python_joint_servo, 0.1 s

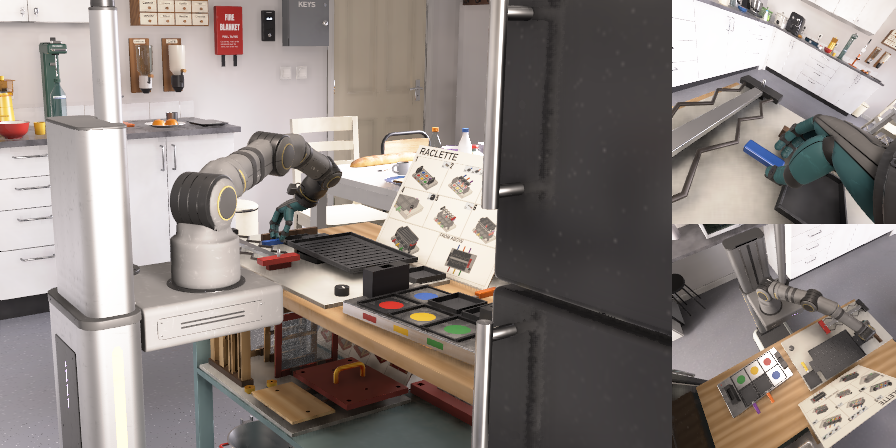R joints -31 70 5 42 40 67 -67, 454 406 898, -34 0 -94, 0 100 0, 22, tips 13 22 105, 20 57 105, 5 57 105. Torso joints 577. Base. Camera -612 -1451 1409, 54 81 -22, 83 -56 0
arm.servo_j([-0.536, 1.222, 0.080, 0.735, 0.698, 1.176, -1.166])
arm.gripper.move(0.022)
arm.move_thumb(0.013, 0.022, 0.105)
arm.move_index(0.020, 0.057, 0.105)
arm.move_middle(0.005, 0.057, 0.105)
torso.move(0.577)
base.move(0.000, 0.000, 0.000)

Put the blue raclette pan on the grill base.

arm.servo_j([-0.535, 1.239, 0.082, 0.732, 0.698, 1.163, -1.177])
arm.gripper.move(0.013)
arm.move_thumb(0.013, 0.027, 0.105)
arm.move_index(0.020, 0.053, 0.105)
arm.move_middle(0.005, 0.052, 0.105)
